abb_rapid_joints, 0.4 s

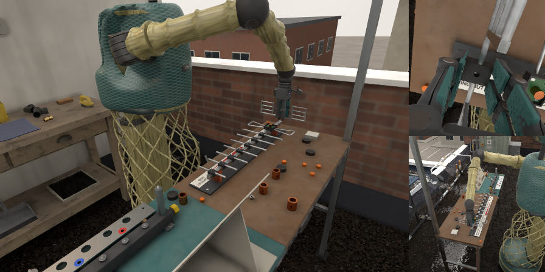R joints 105 -6 56 93 -73 -55 99, 617 258 119, 0 0 -100, -18 -98 0, 35. Torso joints 809. Base. Camera 888 -1019 616, -46 77 -44, 87 49 -5
MoveAbsJ [105.1,-5.9,55.5,92.7,-73.4,-54.6,98.6], vmax, fine, tool0;
g_MoveTo 35.2;
Set_torso [808.9];
Set_base [0.0,0.0,0.0];

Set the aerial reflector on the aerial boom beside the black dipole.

MoveAbsJ [104.9,-6.1,54.9,94.5,-74.9,-53.5,100.9], vmax, fine, tool0;
g_MoveTo 25.2;
Set_torso [810.0];
